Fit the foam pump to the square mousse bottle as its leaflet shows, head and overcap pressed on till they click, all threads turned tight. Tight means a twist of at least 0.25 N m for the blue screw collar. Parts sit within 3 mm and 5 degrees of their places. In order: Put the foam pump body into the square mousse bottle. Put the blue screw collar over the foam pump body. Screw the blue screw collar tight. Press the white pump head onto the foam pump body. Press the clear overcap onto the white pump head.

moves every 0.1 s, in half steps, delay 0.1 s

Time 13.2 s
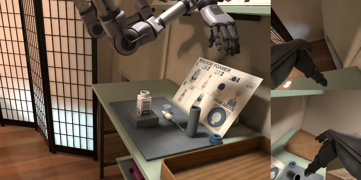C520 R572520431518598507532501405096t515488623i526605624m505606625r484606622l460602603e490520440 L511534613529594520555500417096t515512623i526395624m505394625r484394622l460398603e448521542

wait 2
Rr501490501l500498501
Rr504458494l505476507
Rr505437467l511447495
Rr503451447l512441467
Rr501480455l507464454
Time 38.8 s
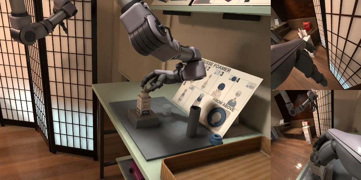C520 R515574471428566477454480586025t515527624i522566625m505567625r489541563l473538558e509513416 L377534606512594533594500465096t515512623i526395624m505394625r484394622l460398603e366530517

hold
hold
R517480505t500496500i500504500m500503500
R537460509501502498500t500493500i501507500m500507500
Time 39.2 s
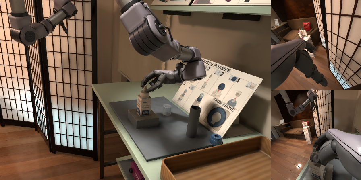C520 R516573472428566477454480586026t515526625i522568625m505568625r489540566l473538559e510513416 L377534606512594533594500465096t515512623i526395624m505394625r484394622l460398603e366530517

R558452502498512490500t500490500i501510500m500510500
R565458490494524482500t500489500i501510500m500511500
R570470473493530480500t500490500i501509500m500509500
R575482466491532479500
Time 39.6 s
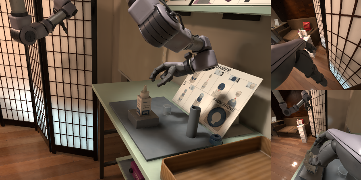C520 R529565470433573484464487593052t515514625i523580625m505581625r489540566l473538559e518502408 L377534606512594533594500465096t515512623i526395624m505394625r484394622l460398603e366530517

R575492460491534479500
R574498457492534477500
R570506456494532478500
R568510457494530478500
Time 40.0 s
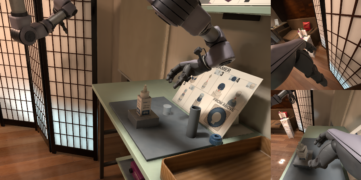C520 R546564462443582495487497599057t515511625i524583625m505583625r489540566l473538559e524487398 L377534606513594533594500465096t515512623i526395624m505394625r484394622l460398603e366530517

R566516456492530477500
R567520454492532477500
R567526454492532477500
R563530457491530479500
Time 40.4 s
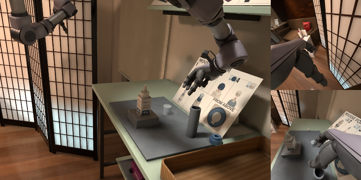C520 R559568454455589501507502600057t515511625i524583625m505583625r489540566l473538559e526479394 L377534606512594533594500465096t515512623i526395624m505394625r484394622l460398603e366530517

R558534459491530479500
R558542459492532477500
R555548462492532477500
R549554466492532477500
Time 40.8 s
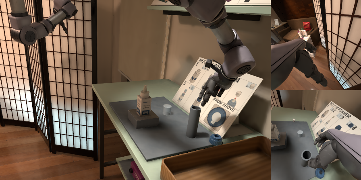C520 R573577444471596504533506594057t515511625i524583625m505583625r489540566l473538559e524480393 L377534606512594533594500465096t515512623i526395624m505394625r484394622l460398603e366530517

R545560469492532477500
R541566469492532477500
R536570476492530477500
R530572480490530476500
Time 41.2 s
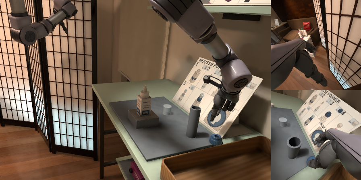C520 R582589438485599504552504585057t515511625i524583625m505583625r489540566l473538559e520487394 L377534606512594533594500465096t515512623i526395624m505394625r484394622l460398603e366530517

R520566489491526479500
R511552494495520485500
R507534499498512490500
R502518501498506495500
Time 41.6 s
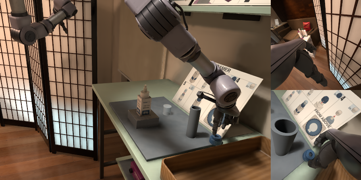C520 R587602435499600501567500575057t515511625i524583625m505583625r489540566l473538559e512501400 L377534606512594533594500465096t515512623i526395624m505394625r484394622l460398603e366530517

hold
hold
hold
R500516500498500499500
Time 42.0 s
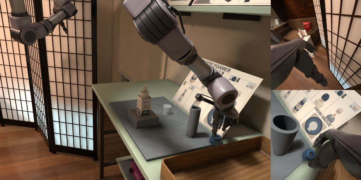C520 R587602435500600500567500574057t515511625i524583625m505583625r489540566l473538559e512502400 L377534606512594533594500465096t515512623i526395624m505394625r484394622l460398603e366530517

R500532500
R499536502
R501530503501500498500t500503500i500498500m500498500
R500528500t500506500i499495500m500495500
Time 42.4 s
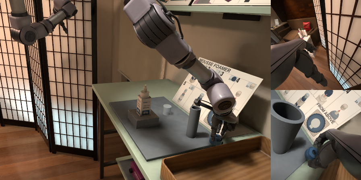C520 R587609435500600500567500574056t515511625i524582625m505582625r489540566l473538559e512507407 L377534606512594533594500465096t515512623i526395624m505394625r484394622l460398603e366530517

R500526500t500506500
R499516502t500505500i500495500m500495500
Rt500504500i500495500m500495500
Rt500504500m500495500
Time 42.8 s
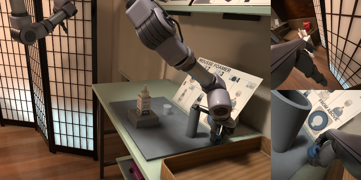C520 R587612436501600500567500574044t515517625i523576625m505576625r489540566l473538559e514508412 L377534606512594533594500465096t515512623i526395624m505394625r484394622l460398603e366530517

Rt500500499i500501500m500499500
Rt501514497i500495499m500495498r500500499l500500499
Rt502527493i499488498m500489496r500500497l500500497
Rt503535489i499483496m500483494
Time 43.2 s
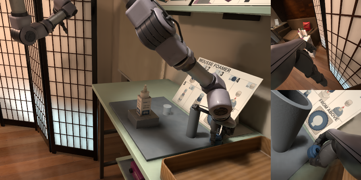C520 R587612436501600500567500574041t515519624i523575625m505576625r489540564l473538558e513508412 L377534606512594533594500465096t515512623i526395624m505394625r484394622l460398603e366530517

Rr500500497l500500498
Rt504534489i499482496m500482494r500500497l500500498
Rl500500498
R501496498r500500497l500500498
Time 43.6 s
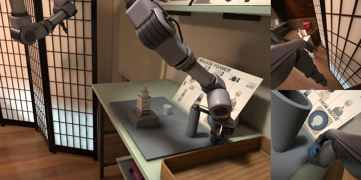C520 R587612436501600500567500574040t514520624i523574625m505575625r489540561l473538555e513508412 L377534606512594533594500465096t515512623i526395624m505394625r484394622l460398603e366530517

R501476498500498500500
R500456500500494500500r500501497l500501498
R499444502500480500500
R497440507500468500500
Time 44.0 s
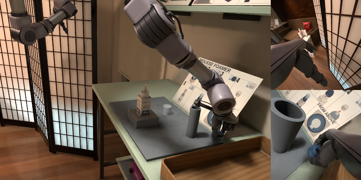C520 R587605436501600499562500578040t514520624i523574625m505575625r488541557l473539553e513504403 L377534606512594533594500465096t515512623i526395624m505394625r484394622l460398603e366530517

R496440509500462500500r500501499l500501498
R492442510502460501500
R494440510501460503500
R494440510501462503500
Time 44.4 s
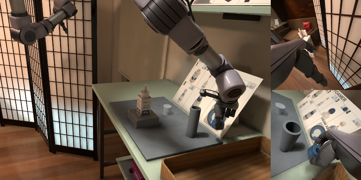C520 R585592438501600500538500592040t514520624i523574625m505575625r488542556l472540551e518493396 L377534606512594533594500465096t515512623i526395624m505394625r484394622l460398603e366530517

R494440508500462500500
R493442506500460500500
R497440503501460503500
R495440502501460503500
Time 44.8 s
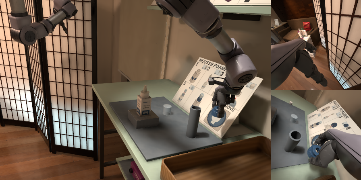C520 R584580439501600499511501599040t514520624i523574625m505575625r488542556l472540551e524482394 L377534606512594533594500465096t515512623i526395624m505394625r484394622l460398603e366530517

R485448500502462501500
R472462504502462501500
R462480514499460502500
R456498527499460502500
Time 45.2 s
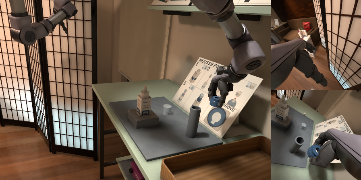C520 R580572440501600500486500599040t514520624i523574625m505575625r488542556l472540551e527474393 L377534606512594533594500465096t515512623i526395624m505394625r484394622l460398603e366530517

R451506534500462500500
R453506535502462501500
R454504533499462502500
R452502536499462502500
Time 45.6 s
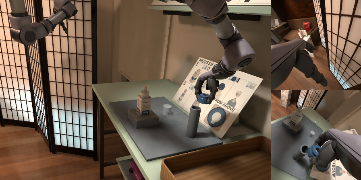C520 R569573447500600500455500589040t514520624i523574625m505575625r488542556l472540551e526478394 L377534606512594533594500465096t515512623i526395624m505394625r484394622l460398603e366530517

R452502536500462500500
R453500535500462500500t506534489r500501499l500501500
R451498534500462500500
R452496532500462500500
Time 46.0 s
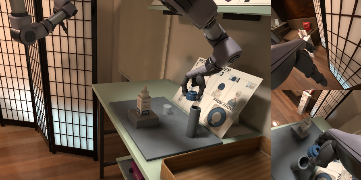C520 R558573455501600500432500573040t516520624i523574625m505575625r488543556l472540551e524484395 L377534606512594533594500465096t515512623i526395624m505394625r484394622l460398603e366530517

R450494531499462502500
R449494533499464502500
R442490534500468500500
R431486536500476500500t502534489m500483495
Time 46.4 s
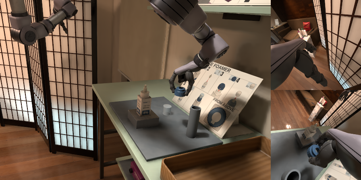C520 R547571462501600500415501552040t516520624i523574625m505575625r488543555l472540551e521490397 L377534606512594533594500465096t515512623i526395624m505394625r484394622l460398603e366530517

R416480534499488502500
R406476534
R399474529
R403478520
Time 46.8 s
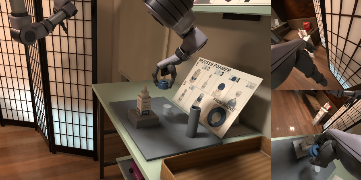C520 R528567469501600499412501548040t515520624i523574625m505575625r488543555l472540551e517490393 L377534606512594533594500465096t515512623i526395624m505394625r484394622l460398603e366530517

R417486511
R435498505
R464518502
R488536502
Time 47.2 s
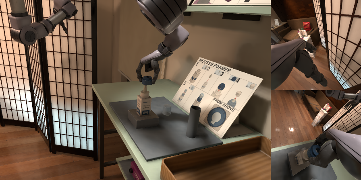C520 R514566471500600500412500548040t515520624i523574625m505575625r488543555l472540551e511494390 L377534606512594533594500465096t515512623i526395624m505394625r484394622l460398603e366530517

R500540500
R500532500
R501522498500498500500
R500512500
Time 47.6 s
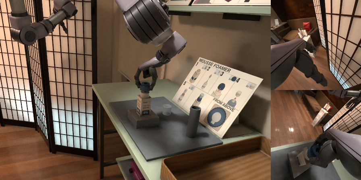C520 R514573471500600500412500547040t515520624i523574625m505575625r488543555l472540551e505502393 L377534606512594533594500465096t515512623i526395624m505394625r484394622l460398603e366530517

hold
R500502500
hold
hold
hold
